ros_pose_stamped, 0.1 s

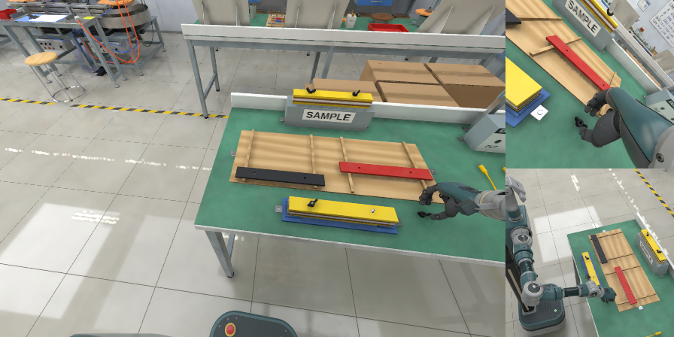R 487 -460 34, 0 -1 -100, 99 15 0, 29, tips 15 25 124, 24 69 125, 7 69 125, -10 40 66, -21 39 60. Base. Camera 127 6 572, 62 10 -78, 16 -99 0
pose: {position: {x: 0.4870, y: -0.4596, z: 0.0337}, orientation: {x: 0.651, y: 0.759, z: -0.001, w: 0.003}}
gripper: {position: 0.0292}
thumb: {thumb_x: 0.0152, thumb_y: 0.0252, thumb_z: 0.1243}
index: {index_x: 0.0236, index_y: 0.0694, index_z: 0.1249}
middle: {middle_x: 0.0065, middle_y: 0.0694, middle_z: 0.1249}
ring: {ring_x: -0.0102, ring_y: 0.0400, ring_z: 0.0660}
little: {little_x: -0.0215, little_y: 0.0393, little_z: 0.0595}
base: {forward: 0.0000, left: 0.0000, turn_left: 0.000}

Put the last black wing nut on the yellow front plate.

pose: {position: {x: 0.4845, y: -0.4585, z: 0.0218}, orientation: {x: 0.647, y: 0.763, z: -0.001, w: 0.002}}
gripper: {position: 0.0286}
thumb: {thumb_x: 0.0152, thumb_y: 0.0272, thumb_z: 0.1233}
index: {index_x: 0.0236, index_y: 0.0694, index_z: 0.1259}
middle: {middle_x: 0.0065, middle_y: 0.0684, middle_z: 0.1249}
ring: {ring_x: -0.0092, ring_y: 0.0400, ring_z: 0.0662}
little: {little_x: -0.0204, little_y: 0.0393, little_z: 0.0597}
base: {forward: 0.0000, left: -0.0001, turn_left: 0.000}
